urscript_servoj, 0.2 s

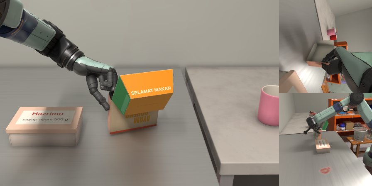R joints 75 42 25 78 109 -88 -108, 152 -557 89, -59 21 -78, -46 -88 10, 0, tips 15 42 123, 23 50 125, 7 51 124, -10 43 56, -22 42 51. Camera -427 -75 497, 62 -64 -44, -72 -70 0
servoj([1.3029, 0.7246, 0.4287, 1.3680, 1.9094, -1.5380, -1.8821])
rq_move(255)
set_thumb([0.015, 0.042, 0.123])
set_index([0.023, 0.050, 0.125])
set_middle([0.007, 0.051, 0.124])
set_ring([-0.010, 0.043, 0.056])
set_little([-0.022, 0.042, 0.051])

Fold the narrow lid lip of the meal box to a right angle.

servoj([1.3699, 0.6769, 0.4564, 1.3799, 1.9806, -1.4341, -1.7661])
set_thumb([0.020, 0.079, 0.101])
set_index([0.017, 0.029, 0.114])
set_middle([0.004, 0.032, 0.112])
set_ring([-0.011, 0.043, 0.056])
